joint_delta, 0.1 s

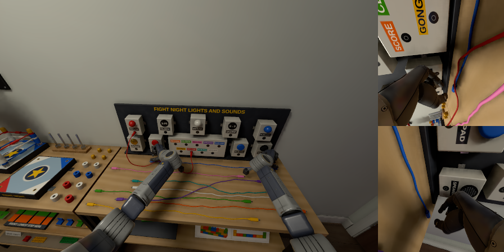R joints 28 46 -44 55 -28 -57 8, 678 -430 45, 4 -80 -59, 100 0 7, 8, tips 15 31 124, 16 63 125, 6 44 74, -10 40 66, -21 39 60. L joints 8 44 -40 56 -35 -72 16, 675 265 45, 8 80 -59, -100 4 -8, 8, tips 15 -30 124, 15 -63 126, 6 -43 74, -10 -40 66, -21 -39 60. Torso joints 545. Base. Camera 124 7 627, 84 7 -54, 8 -100 0

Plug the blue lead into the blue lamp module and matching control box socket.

R500500500500500500500499t500501500i499501500m500500500r500500500l500500500 L501497501503496491504501t500500500i500500500m500500500r500500500l500500500 B500500500
